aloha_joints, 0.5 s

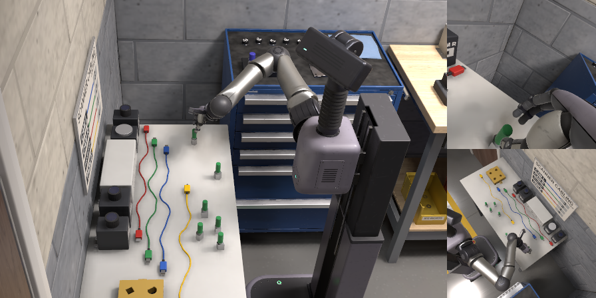R joints 145 76 29 132 57 96 -32, 420 -329 80, 35 0 -94, 0 -100 0, 29, tips 13 18 104, 20 60 105, 5 60 105, -8 34 56. Torso joints 726. Base. Camera 486 1263 1311, -8 -76 -64, -100 6 5
[2.535, 1.321, 0.508, 2.302, 0.990, 1.674, -0.554, 0.36, 0.013, 0.018, 0.104, 0.020, 0.060, 0.105, 0.005, 0.060, 0.105, -0.008, 0.034, 0.056, 0.726, 0.000, 0.000, 0.000]

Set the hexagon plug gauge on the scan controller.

[2.456, 1.277, 0.485, 2.276, 0.950, 1.602, -0.489, 0.35, 0.013, 0.020, 0.104, 0.020, 0.058, 0.105, 0.005, 0.058, 0.105, -0.008, 0.034, 0.055, 0.726, 0.000, 0.000, 0.000]
